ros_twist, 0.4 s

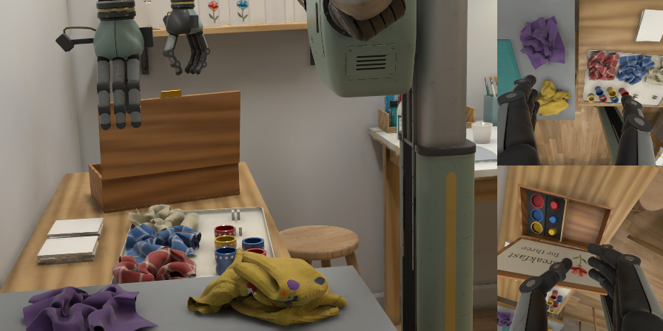R 420 -362 329, 1 0 -100, -82 -57 -1, 23, tips 0 -21 145, 23 20 147, 0 20 147, -23 20 146. L 495 381 331, -1 0 -100, 0 -100 0, 126, tips 0 76 145, 23 -74 147, 0 -74 147, -23 -74 147. Base. Camera 350 1644 511, -4 -98 -22, -100 5 -5

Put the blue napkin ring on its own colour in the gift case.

right_twist: {linear: {x: 0.000, y: 0.000, z: 0.000}, angular: {x: 0.00, y: 0.00, z: 0.00}}
right_gripper: {position: 0.093}
right_thumb: {thumb_x: 0.000, thumb_y: -0.100, thumb_z: 0.009}
right_index: {index_x: 0.000, index_y: 0.147, index_z: -0.008}
right_middle: {middle_x: 0.000, middle_y: 0.105, middle_z: 0.007}
right_ring: {ring_x: 0.000, ring_y: 0.147, ring_z: -0.007}
left_twist: {linear: {x: 0.000, y: 0.000, z: 0.000}, angular: {x: 0.00, y: 0.00, z: 0.00}}
left_gripper: {position: 0.126}
left_thumb: {thumb_x: 0.000, thumb_y: 0.000, thumb_z: 0.000}
left_index: {index_x: 0.000, index_y: 0.000, index_z: 0.000}
left_middle: {middle_x: 0.000, middle_y: 0.000, middle_z: 0.000}
left_ring: {ring_x: 0.000, ring_y: 0.000, ring_z: 0.000}
cmd_vel: {linear: {x: 0.000, y: 0.000}, angular: {z: 0.000}}
